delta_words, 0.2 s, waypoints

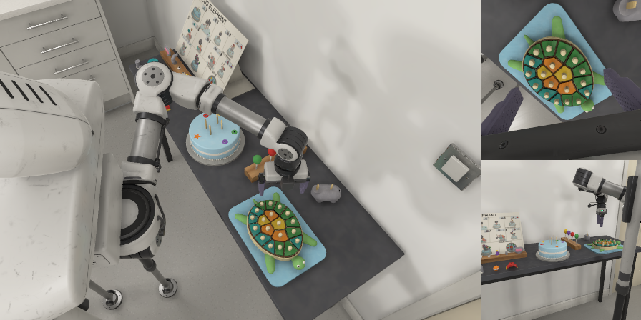R 124 864 482, 0 100 -1, 100 0 8, 110. Base. Camera 1828, 0 83 56, 100 0 0

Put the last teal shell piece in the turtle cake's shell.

done
